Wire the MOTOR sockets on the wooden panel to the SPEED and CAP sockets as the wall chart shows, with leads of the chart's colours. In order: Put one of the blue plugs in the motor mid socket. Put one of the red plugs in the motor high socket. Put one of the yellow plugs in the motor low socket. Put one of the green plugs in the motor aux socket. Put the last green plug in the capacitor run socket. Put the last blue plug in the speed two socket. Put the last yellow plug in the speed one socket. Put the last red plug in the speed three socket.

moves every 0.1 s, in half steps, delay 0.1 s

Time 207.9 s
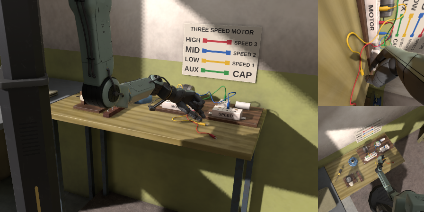C519 R547620571571561466547495588009t520536649i521576650m508552590r486548580e454568488

hold
hold
R503510500500498500500
R503520500500496500500
R501520498
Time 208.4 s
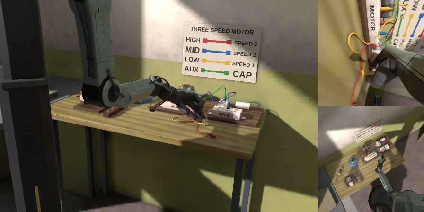C519 R547621571571561466546495588009t520536649i521576650m508552590r486548580e454568488

R500516500t500502500i500497500
R500516500t500506500i500494500
R500514500
R500508500t500505500i501494500
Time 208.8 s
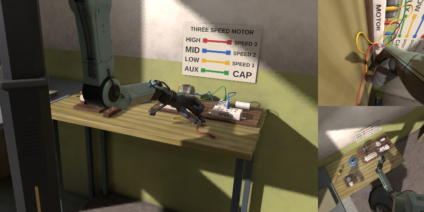C519 R547625571572561467545495589006t520538649i521574651m508552590r486548580e454568489

R500504500t501505500i501494500
Rt501505500i501493500
Rt501501499
Rt501505498i501493497m500500499r500500499
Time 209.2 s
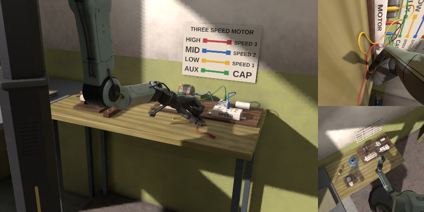C519 R547626571572561467545494589000t519543649i521569652m508552590r486548580e454567489

Rt502510497i502489496m500500496r500500496
Rt502513496i502487495
Rm500500496r500500496
R501502498t502512497i503485495m500500496r500500497
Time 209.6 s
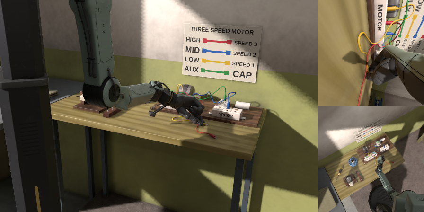C519 R547626571572561467545494589000t519544648i521568651m508552587r486548577e454568489

R501492498502502501500t502512497m500500496r500500497
R502482497503504502500t502512496m500500496r500501497
R511476495512510504500t502511497i501487496m500500496r500501497
R517474493521518505500t502507498i501491497m500500496r500501497
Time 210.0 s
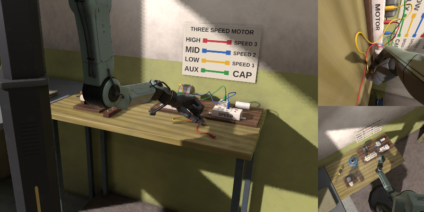C519 R547624571571562467546493588000t519544649i523568651m508553582r486549573e454568488

R520474492525522506500t502506498i501493497r500501497
R522472493528524505500m500501499r500501498
R522474496530524506500i501493498
R520474499528524505500r500501500
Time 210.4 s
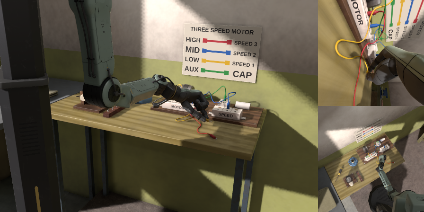C519 R551619570563571469560480578000t519543649i522568650m508553578r486550569e455568489

R519476504528524505500
R520476507528524505500
R520476509528524505500
R520476514528524505500
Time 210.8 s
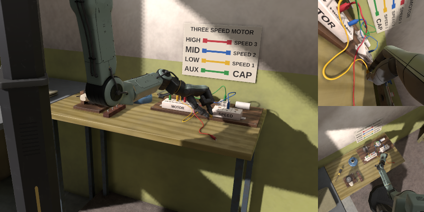C519 R555614570555580475574468559000t519543649i522568651m508554578r486551569e457567491

R520476517528524505500
R520478517528524505500
R517478517528522505500
R516478516528522505500
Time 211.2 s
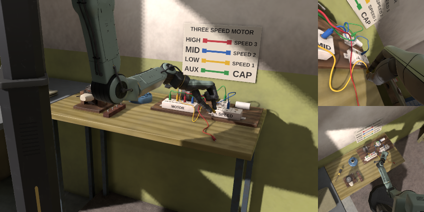C519 R560609574548587484584460537000t519543649i522568651m508554578r486551569e460566496

R518478515528524505500
R518480515528524505500
R518480515530524506500
R518480515530524506500
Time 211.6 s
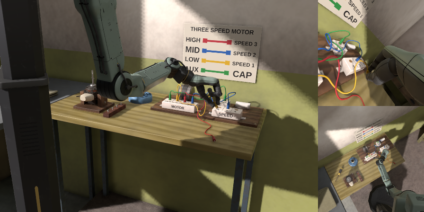C519 R563604578542591496590458512000t519543649i522568651m508554578r486551569e464565501

R516482519528522505500
R513488519527522507500
R515490520528524505500
R514494522528524505500m500500501r500500501
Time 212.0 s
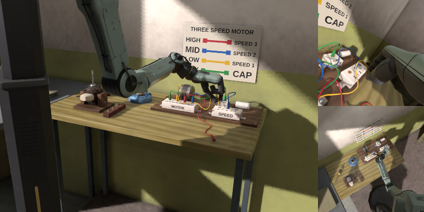C519 R567601583538592510592463487000t519543649i522568651m508554578r486551569e467564506

R512498525530524506500t503508498i501491497
R510502524529524508500t502507499i500493498
R509502526527522507500t502508498i501492497m500500499r500500499
R506506526528522505500t502510497i502491497m500500498
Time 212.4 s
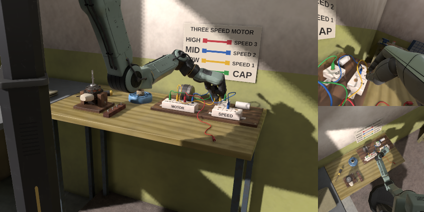C519 R569600588537590523589473462000t520543649i522568651m508554579r486551570e471561512

R507510525528524505500t501508497i501492497r500500498
R505512521530524506500t501509497i501490497m500500498
R504518515530522506500t501508498i501492498m500500499
R501522508527522507500t501510497i501491497
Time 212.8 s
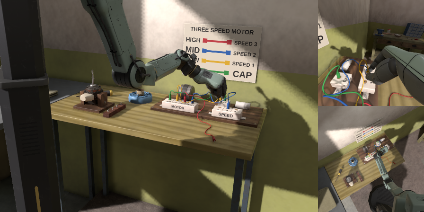C519 R571602594539585536581487443000t520543649i522568651m508554577r486551568e474559517

R500520503521518505500t501507498i501493498
R500516500515512503500m500500501r500500501
Rm500500502
R498502499502502501500
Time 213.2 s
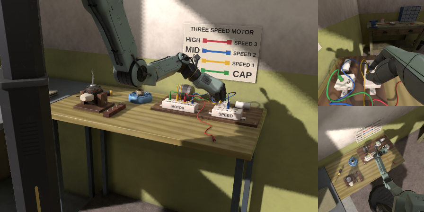C519 R572606596541580544573501431000t520543649i522568651m508554577r486551568e475558518

hold
R500500500
hold
R498504499496500495500
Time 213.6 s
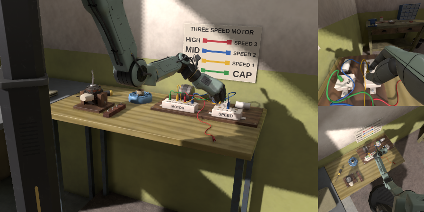C519 R571607596541579545572502430000t520543649i522568651m508554578r486551569e475558518

R497508500494500491500
R497512500495500494500
R497512500
R498514499
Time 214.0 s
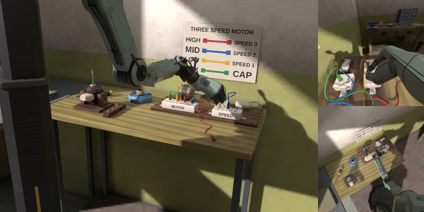C519 R571609596545579542572496430000t520543649i522568651m508554578r486551569e475558519

R501516498
Rt500508498i502491497
Rt499509498i502490497m500500499
R500510500t499510497i502489496m500500498r500500499
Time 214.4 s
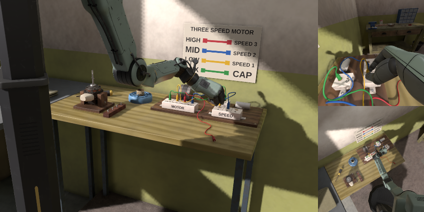C519 R571610596545579542572496430000t521543649i522567651m508554578r486551569e475558519

Rt499512496i501488496
Rt499513495i502487495
Rt500517494i503482493
R498514499t502530488i506470486m500500501r500500501
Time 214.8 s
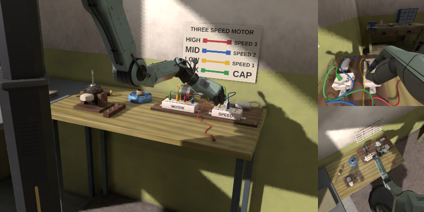C519 R571610596545579542572496430000t521544648i522567650m508554576r486551568e475558519

R498518499t504540480i508460478
R500522497t504540480i508460477m500501500r500501500
R500524497m500500499
R500526497r500500499
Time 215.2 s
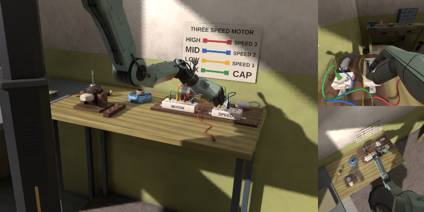C519 R571611596546578542572496430000t521546648i522566650m508554577r486552569e475558519

R500530497m500500499r500500499
R500536497
R500538497
R500534497
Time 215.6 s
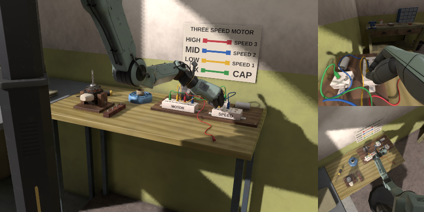C519 R571613595546578543572496430000t521546648i522566650m508554576r486552568e475558519

R500540497
hold
hold
R501530498t502530487i505469485
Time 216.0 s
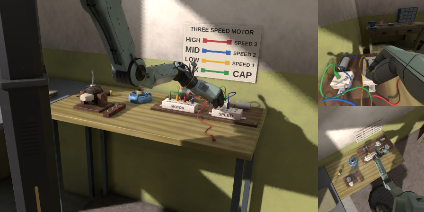C519 R570613595547577543572496430000t522546648i523566650m508554576r486552567e474558519

R501522498t501511496i502489496
R502514501t500499500i499500500
R500504500i499500500
R497490498t499500500i499500500
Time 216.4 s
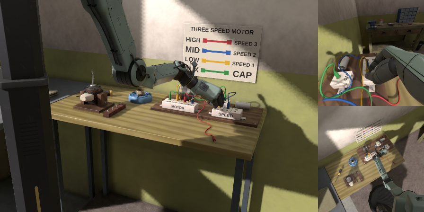C519 R570613595545578542572496430000t522544648i522568651m508554576r486552567e474558519

R495474494t499500500i500500499
R490462490494498501500t500498499i500502499
R486462485486496502500t499493500i499507500m500499503r500499503
R486470475476492503500t499492500i499508500m500498505r500499506
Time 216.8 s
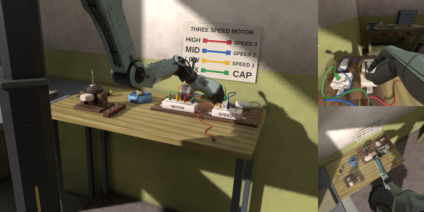C519 R569607593544580540573494431000t522543648i522569650m508554576r486552568e473559517

R488480465469490505500t498497501i499503500m500499509r500499506
R492494453467490506500t499498501i500502500m500501506r500499507
R496502446465490505500i500501500m500500503r500499505
R497506449464490506500m499500503r500498505
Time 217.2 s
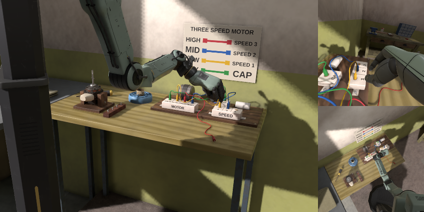C519 R566604584538589523578482440008t520537649i521575650m508553584r487550576e471560514

R498506457464490509500m499500503
R498508462464490509500
R496508463464492509500m500500503
R493508461466492510500
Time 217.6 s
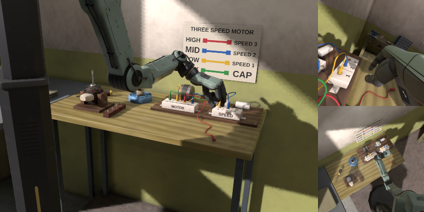C519 R565606573531595500584473452009t520537649i521576650m508553587r487548579e471561512

R494506459468490511500
R494508459468490511500
R494510459466492513500
R492512460466492513500
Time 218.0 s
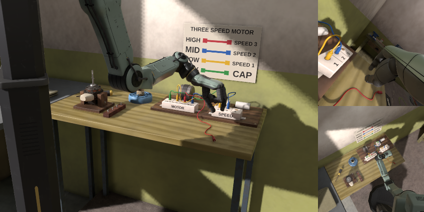C519 R563607563524595478589470466009t520537649i521576650m508553589r487548579e471561512

R492512460466492513500
R492512460465492515500
R492512460467492516500
R492514460469492517500
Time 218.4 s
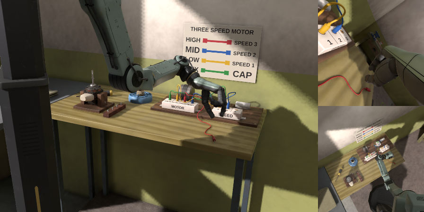C519 R561610554516588456594473479009t520537649i521576650m508553589r487548579e472561512

R488516458469492517500
R487516452469492517500
R485518448469494517500
R486526451469494520500
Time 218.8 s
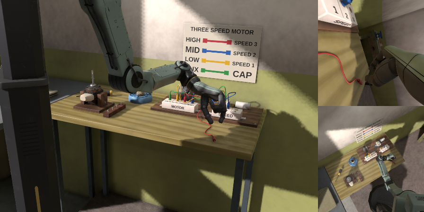C519 R558613543508577436598482491009t520537649i521576650m508553589r487548579e472562510

R489532460470494518500
R493532478477494516500
R497530493485496511500
R500518500492498504500
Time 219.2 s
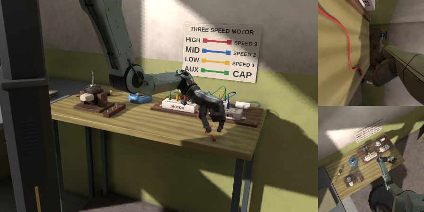C519 R556619535502563423600494498009t520537649i521576650m508553589r487548579e472561510

hold
hold
hold
R500510500500502500500
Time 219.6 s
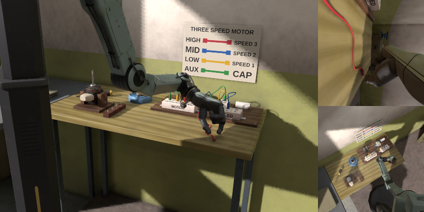C519 R556620535502562421600495498009t520537649i521576650m508553589r487548579e473561512

R500520500
R500522500
R500518500t500502500i500499500
R500516500t500506500i500496500
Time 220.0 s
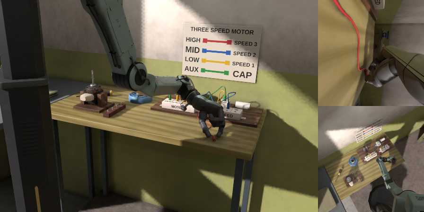C519 R556624535501561421600495497009t520537649i521576650m508553589r487548579e474560513

R500514500
R500510500t499505500i500495500
Rt501505500i501495500
Rt502506500i501495500
